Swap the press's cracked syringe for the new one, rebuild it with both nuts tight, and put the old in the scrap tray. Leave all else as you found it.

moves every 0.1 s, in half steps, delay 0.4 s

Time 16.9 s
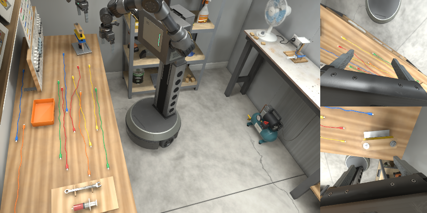C547 R381729676501600500439500579110e421645723 L439726586500600500561500421110e504634571

hold
R504504498
R511512493
R524526483
R537540473
R550554464
R557566457
R563570452
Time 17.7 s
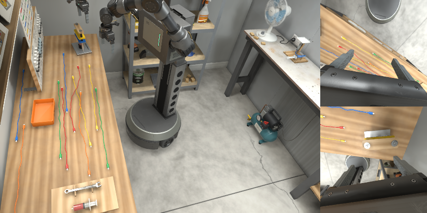C547 R383731674500600500439500579110e420646723 L439726586500600500561500421110e504634571

R563570452
R561568456
R554560461
R543546469
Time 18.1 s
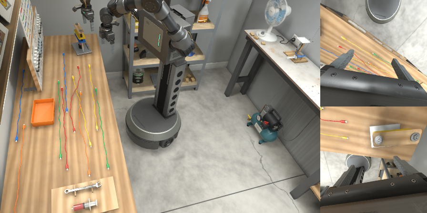C547 R393742667500600500439500579110e417649722 L439726586500600500561500421110e504634571

R530530478
R515514488
R506506497
hold
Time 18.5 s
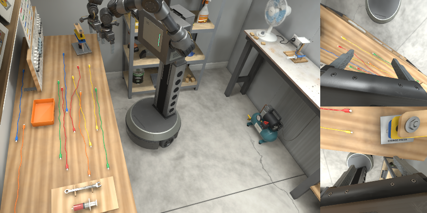C547 R406757658500600501439500579110e409652710 L439726585500600500561500421110e504634571

hold
hold
R500494500 L502496500
R500484500e498488504 L502484500e500484500
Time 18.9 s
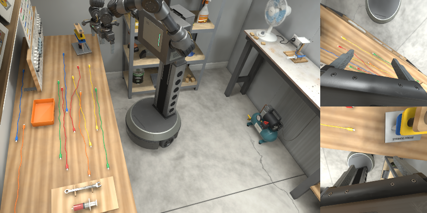C547 R408759657501600500439500579110e408653708 L439726586500600500561500421110e504634571

R502468500e498472502 L502468500e500468500
R502454500e500456502 L500454500e500456500
R502444500e506448503 L500444500e504452502
R500448500e504452503 L500448500e502454502
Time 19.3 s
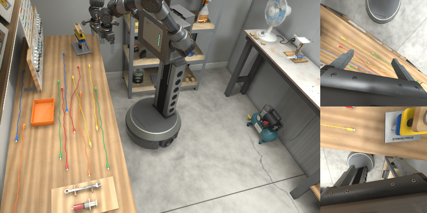C547 R407757657501600500439500579110e408652708 L439725586500600500561500421110e504633571

R500456500e500456500 L502454500e500456500
R500458500e500458500 L500458500e500456500
R500458500e500456500 L498458500e500456500
R500458500e500456500 L500458500e500458500
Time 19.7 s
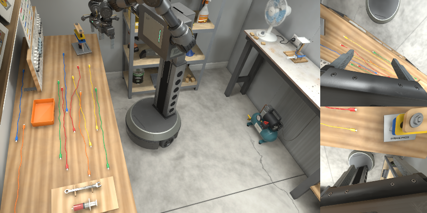C547 R408747657500600500439500579110e409642709 L439715586500600500561500421110e504623571

R502458500e500458500 L502458500e500458500
R502458500e500458500 L502458500e500458500
R500462500e498460498 L500462498e498458498
R500474500e492468497 L500474500e494464497
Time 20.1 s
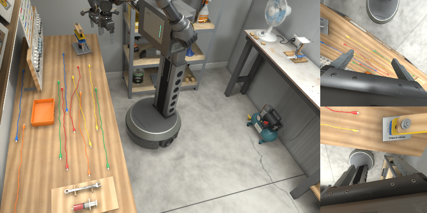C547 R407738657501600500439500579110e409633709 L439706586500600500561500421110e504615571

Re494482497 L500488500
R500498500 L500498500
hold
hold
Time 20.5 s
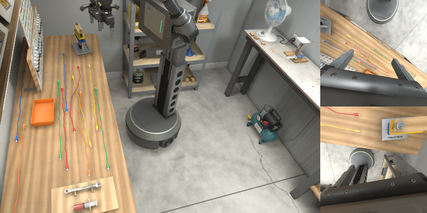C547 R408731657501600500439500579110e408625708 L439698586500600500561500421110e504606571

hold
B500500501
B500500507
B500500519
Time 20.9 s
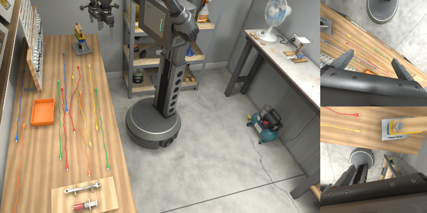C547 R408731657501600500439500579110e408625708 L439698586500600500561500421110e504606571

R500500496 B500500534
L503500496 B500500548
B500500560
R503498496 L503500494 B500500569
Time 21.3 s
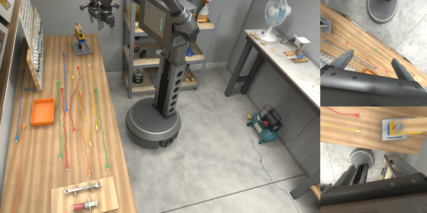C547 R407731655501600500437500578110e407625705 L440698584500600500563500422110e505606570

B500500575
R502498498 B500500578
B500500579
B500500577
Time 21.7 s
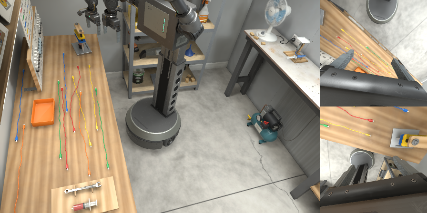C547 R408731633501600500426500567110e399625683 L452698569500600500575500433110e518606566

L502498500 B500500571
B500500563
B500500552
R498500504 B500500541
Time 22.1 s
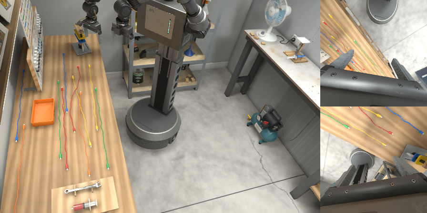C547 R414731605501600500413500548110e394624651 L471698552500600500588500452110e536606564

B500500526
R497500504 L497500504 B500500512
R497500504 B505500502
L496500502 B515500500
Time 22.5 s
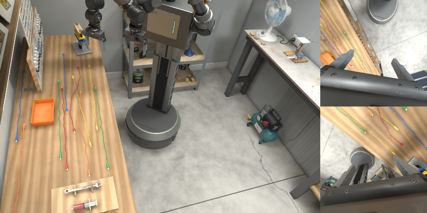C547 R422730586500600501406500534110e395624629 L487698543500600500594500466110e549606565

B527500500
B538500500
B548500500
B557500500
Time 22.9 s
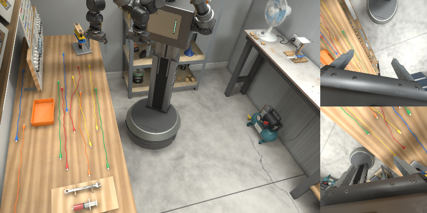C547 R423730584500600500405500532110e395625626 L489698542500600500595500468110e551606565

B563500500
B568500500
B569500501
B568500501
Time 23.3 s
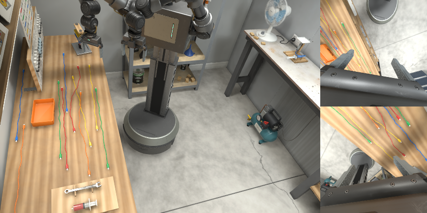C547 R416730564500600500405500532110e388625607 L483698522500600500595500468110e544606546

B566500501
R502498502 B562500500
B555500500
B547500501
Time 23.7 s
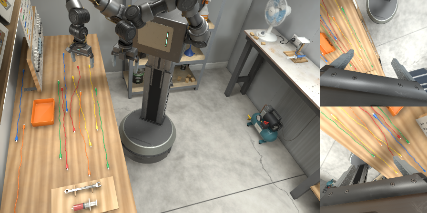C547 R408731541500600500405500532110e382625586 L474698499500600500595500468110e537606526

B537500501
B526500500
B513500500
B504500497
